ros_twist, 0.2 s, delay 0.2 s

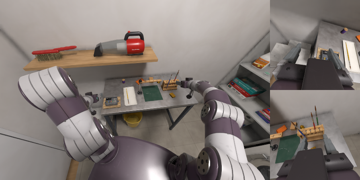R 642 -208 922, 75 29 -59, 35 -94 -1, 56. L 347 429 894, 71 31 -63, 43 -90 4, 94. Base. Camera 17 21 1441, 64 17 -75, 26 -97 0

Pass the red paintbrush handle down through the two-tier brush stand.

finished: true
